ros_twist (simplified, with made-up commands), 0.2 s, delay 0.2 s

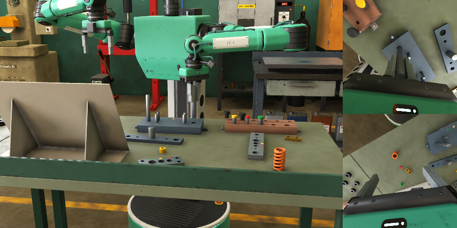R 483 -131 307, 0 0 -100, 0 100 0, 110. L 425 263 130, 1 1 -100, 87 -50 0, 20. Base. Camera 1781 804 474, -87 -41 -27, -42 91 -2

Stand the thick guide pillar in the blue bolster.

right_twist: {linear: {x: 0.000, y: 0.000, z: 0.000}, angular: {x: 0.00, y: 0.00, z: 0.00}}
right_gripper: {position: 0.110}
left_twist: {linear: {x: -0.007, y: -0.004, z: -0.055}, angular: {x: 0.00, y: 0.00, z: 0.00}}
left_gripper: {position: 0.000}
cmd_vel: {linear: {x: 0.000, y: 0.000}, angular: {z: 0.00}}
